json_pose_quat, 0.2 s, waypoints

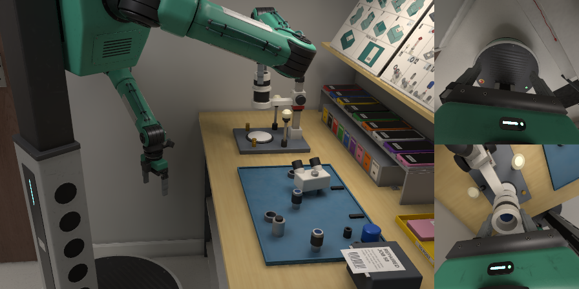R 612 -153 1052, 0 -3 -100, -84 -54 2, 57. L 269 46 652, 0 0 -100, 0 -100 0, 110. Base. Camera -518 -1132 1494, 62 66 -43, 73 -68 2
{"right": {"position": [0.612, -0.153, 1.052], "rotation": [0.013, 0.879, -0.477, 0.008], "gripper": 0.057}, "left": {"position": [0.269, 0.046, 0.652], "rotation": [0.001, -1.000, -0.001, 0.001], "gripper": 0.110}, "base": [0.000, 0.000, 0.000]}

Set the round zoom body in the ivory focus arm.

{"right": {"position": [0.611, -0.153, 1.048], "rotation": [0.013, 0.879, -0.477, 0.009], "gripper": 0.047}, "left": {"rotation": [0.001, -1.000, -0.001, 0.002]}}
